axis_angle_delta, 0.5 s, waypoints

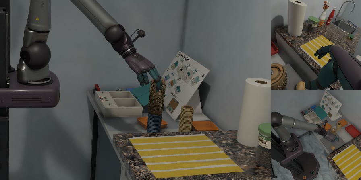R 475 -181 309, 33 5 -94, 41 -90 10, 78, tips 15 0 124, 23 93 126, 7 93 126, -10 40 66, -22 39 59. Base. Camera -32 -1716 788, 27 92 -30, 96 -26 8

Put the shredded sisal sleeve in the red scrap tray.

position: 2.5 5.7 3.2; rotation: 0.21 -0.43 -0.88 24.2; gripper: 7.8; thumb: 0.0 0.0 0.0; index: 0.0 0.0 0.0; middle: 0.0 0.0 0.0; ring: 0.0 0.0 0.0; little: 0.0 0.0 0.0
base: 0.0 0.0 0.0
